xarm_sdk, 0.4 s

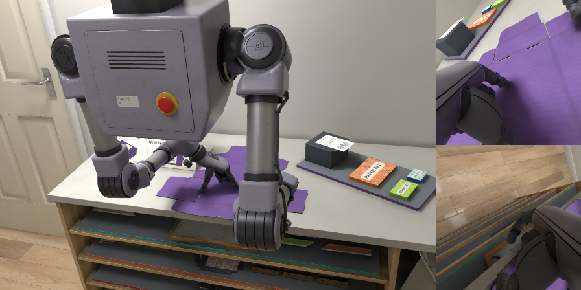R 210 -142 -6, 45 -25 -86, -26 88 -39, 27, tips 15 18 108, 24 75 109, 5 43 74, -11 40 66, -27 37 59. L 355 22 9, -3 -4 -100, -38 92 -2, 83, tips 15 21 118, 26 -109 123, 5 -44 74, -11 -40 66, -27 -37 60. Base. Camera -794 -419 829, 83 31 -47, 31 -95 -9
right.set_servo_cartesian([209.7, -142.1, -5.8, -155.3, 19.2, -154.9])
right.set_gripper_position(236)
right.move_thumb(15.5, 17.7, 108.4)
right.move_index(23.5, 75.4, 109.4)
right.move_middle(5.0, 43.4, 74.3)
right.move_ring(-11.3, 40.0, 66.1)
right.move_little(-27.0, 37.5, 59.5)
left.set_servo_cartesian([355.2, 21.6, 9.2, -178.7, -2.2, -157.6])
left.set_gripper_position(731)
left.move_thumb(14.7, 21.2, 117.9)
left.move_index(26.3, -109.2, 122.8)
left.move_middle(5.0, -43.6, 74.4)
left.move_ring(-11.3, -40.2, 66.3)
left.move_little(-27.0, -37.5, 59.8)
base.move(0.0, 0.0, 0.0)

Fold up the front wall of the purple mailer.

right.set_servo_cartesian([219.7, -135.9, -5.3, -155.8, 19.0, -156.0])
right.move_thumb(15.5, 17.6, 108.4)
right.move_index(23.3, 75.5, 109.4)
right.move_middle(5.0, 43.8, 74.3)
right.move_ring(-11.3, 39.3, 65.8)
right.move_little(-26.9, 37.5, 58.8)
left.set_servo_cartesian([349.8, 26.0, -1.8, -180.5, -6.5, -157.7])
left.set_gripper_position(598)
left.move_thumb(12.7, 16.2, 119.8)
left.move_index(25.3, -96.9, 125.9)
left.move_middle(5.0, -43.2, 74.5)
left.move_ring(-11.1, -40.2, 66.2)
left.move_little(-26.7, -37.0, 60.1)
